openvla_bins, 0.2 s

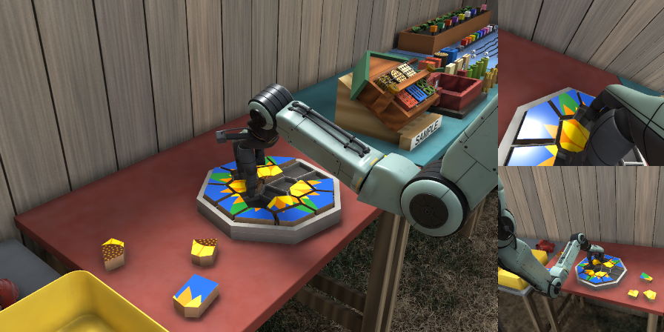R -6 38 1103, 0 88 47, -24 -45 86, 33, tips 18 20 149, 20 91 150, 8 54 76, -13 51 67. Base. Camera 606, 0 -88 -47

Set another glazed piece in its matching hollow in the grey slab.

128 125 126 129 128 128 90 128 123 128 128 133 128 128 128 131 128 128 131 128 128 128
